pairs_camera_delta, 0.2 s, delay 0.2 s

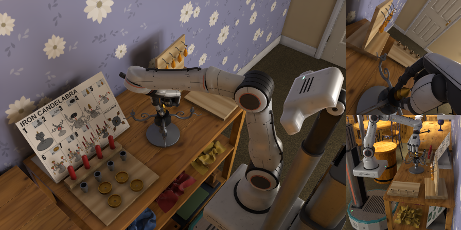R -44 -28 1386, 1 69 72, 70 -51 49, 2, tips 7 49 177, 35 82 178, 9 63 99, -14 58 88, -30 58 79. Base. Camera 1154, 1 -69 -72

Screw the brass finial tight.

position x=+0 y=+0 z=+0 grip=-1 thumb thumb_x=+15 thumb_y=+4 thumb_z=-2 index index_x=-11 index_y=-3 index_z=-2 middle middle_x=+0 middle_y=+0 middle_z=-1 ring ring_x=+0 ring_y=+0 ring_z=+0 little little_x=+0 little_y=+0 little_z=-1
